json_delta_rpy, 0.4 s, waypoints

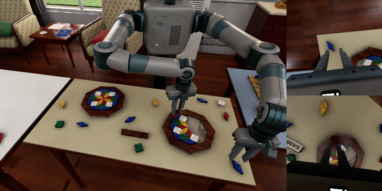R 564 23 73, -1 -1 -100, -24 97 0, 23. L 803 242 68, -1 0 -100, -12 -99 0, 41. Base. Camera 1112 -145 695, -73 0 -68, -1 100 1

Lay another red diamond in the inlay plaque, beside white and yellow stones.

{"right": {"position": {"x": 33.8, "y": 67.8, "z": -11.5}, "rotation": {"roll": 0.2, "pitch": -0.3, "yaw": 1.4}, "grip": 0.01}, "left": {"position": {"x": 13.4, "y": 17.8, "z": -11.1}, "rotation": {"roll": 0.3, "pitch": -0.5, "yaw": 3.1}}, "base": {"forward": -0.1, "left": 0.0, "turn_left": 0.0}}
